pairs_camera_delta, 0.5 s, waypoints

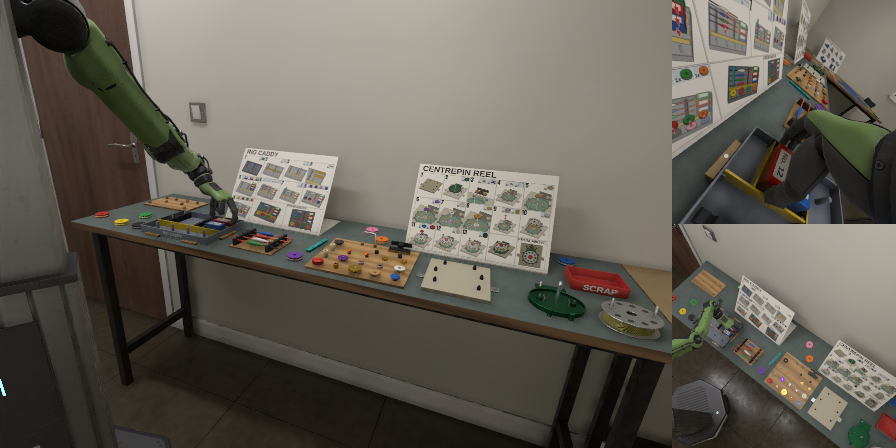R -405 -16 1285, -2 96 27, 94 11 -33, 67, tips 16 5 124, 24 87 125, 6 86 125, -10 43 56. Base. Camera 455, 3 -95 -32

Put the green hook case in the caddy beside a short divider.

position x=+1 y=-16 z=-4 rotation rx=-0.2 ry=+0.4 rz=-1.1 grip=+2 thumb thumb_x=+0 thumb_y=-1 thumb_z=+0 index index_x=+0 index_y=+2 index_z=+0 middle middle_x=+0 middle_y=+2 middle_z=+0 ring ring_x=+0 ring_y=-3 ring_z=+9 | base forward=+0 left=+0 turn_left=+0.0
